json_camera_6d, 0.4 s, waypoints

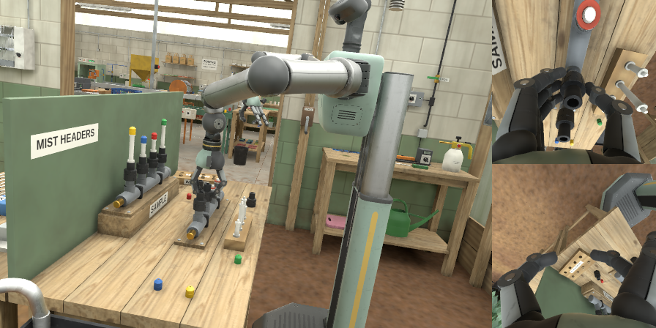R 14 -206 1798, -12 97 22, 69 24 -68, 47, tips 0 -33 129, 23 103 129, 0 31 130, -23 103 129. L -127 94 1176, -12 97 22, 99 12 1, 33, tips 0 25 145, 23 -21 147, 0 -26 148, -23 -21 147. Base. Camera 483, 12 -97 -22
{"right": {"position": [0.014, -0.206, 1.798], "rotation": [0.714, -0.068, 0.697, 0.689, 0.245, -0.682], "gripper": 0.047, "thumb": [0.000, -0.033, 0.129], "index": [0.023, 0.103, 0.129], "middle": [0.000, 0.031, 0.130], "ring": [-0.023, 0.103, 0.129]}, "left": {"position": [-0.127, 0.094, 1.176], "rotation": [0.018, -0.225, 0.974, 0.993, 0.118, 0.009], "gripper": 0.033, "thumb": [0.000, 0.025, 0.145], "index": [0.023, -0.021, 0.147], "middle": [0.000, -0.026, 0.148], "ring": [-0.023, -0.021, 0.147]}, "base": [0.000, 0.000, 0.000]}

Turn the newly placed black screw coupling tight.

{"right": {"position": [0.014, -0.206, 1.798], "rotation": [0.714, -0.067, 0.697, 0.689, 0.245, -0.682], "gripper": 0.047, "thumb": [0.000, -0.033, 0.129], "index": [0.023, 0.103, 0.129], "middle": [0.000, 0.031, 0.130], "ring": [-0.023, 0.103, 0.129]}, "left": {"position": [-0.126, 0.095, 1.174], "rotation": [0.625, -0.104, 0.774, 0.772, 0.231, -0.592], "gripper": 0.016, "thumb": [0.000, -0.008, 0.128], "index": [0.023, -0.003, 0.140], "middle": [0.000, -0.002, 0.139], "ring": [-0.023, -0.003, 0.140]}, "base": [0.000, 0.000, 0.000]}
